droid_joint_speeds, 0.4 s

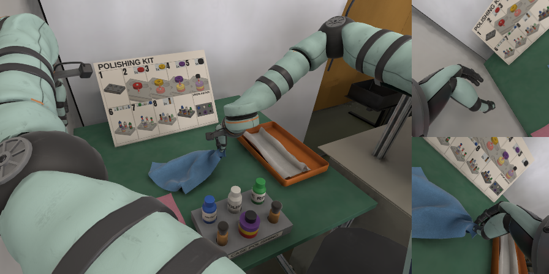R joints 96 51 -105 106 -153 90 -83, 531 -188 76, 1 0 -100, 81 -59 0, 0, tips 15 37 102, 18 49 105, 3 43 105. L joints 94 29 -49 35 89 -78 24, 736 141 263, 2 5 -100, -94 35 0, 50, tips 13 -8 104, 18 -71 106, 3 -70 105. Torso joints 240. Base. Camera 184 277 532, 54 -61 -58, -75 -66 0

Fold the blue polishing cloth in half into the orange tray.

[-0.01, 0.01, 0.00, 0.00, 0.00, -0.01, 0.00, 1.00, 0.000, 0.000, 0.000, 0.000, 0.000, 0.000, 0.000, 0.000, 0.000, -0.04, 0.03, -0.01, 0.13, -0.02, -0.02, 0.10, 0.43, -0.001, -0.011, -0.002, 0.000, 0.005, 0.000, -0.001, 0.003, -0.001, 0.000, 0.000, 0.000, 0.000]
